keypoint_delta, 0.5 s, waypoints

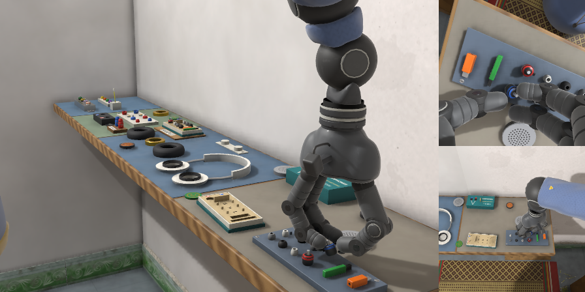R 162 332 681, 0 100 1, -73 -1 68, 5, tips 0 -17 159, 15 15 160, -15 7 158. Camera 361, 0 26 97, 100 0 0

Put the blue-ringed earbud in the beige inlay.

R478463536496500503504500496t500504498i500495498m500501500
